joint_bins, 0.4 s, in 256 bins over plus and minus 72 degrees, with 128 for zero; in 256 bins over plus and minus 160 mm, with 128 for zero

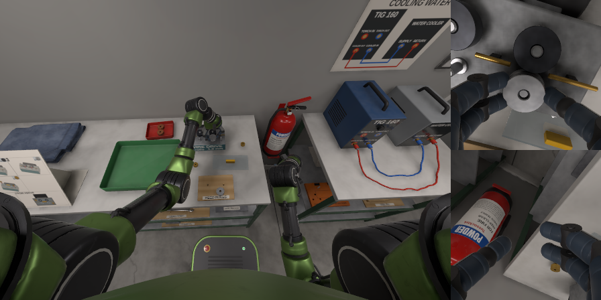R joints -7 -18 134 -43 -72 -112, 461 -258 979, 45 -4 -89, -49 82 -29, 27, tips 0 -23 145, 12 22 147, -12 22 146. L joints -10 31 75 33 -90 118, 654 68 939, -1 6 -100, 23 -97 -6, 30, tips 0 24 145, 12 -24 146, -12 -23 146. Torso joints 668. Base. Head 0 57. Camera 104 0 1661, 54 0 -84, 0 -100 0

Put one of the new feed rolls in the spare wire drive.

128 128 128 128 128 128 55 128 128 128 128 128 128 128 128 128 128 128 127 128 129 128 59 128 142 132 128 114 132 128 115 132 128 128 128 128 128 128
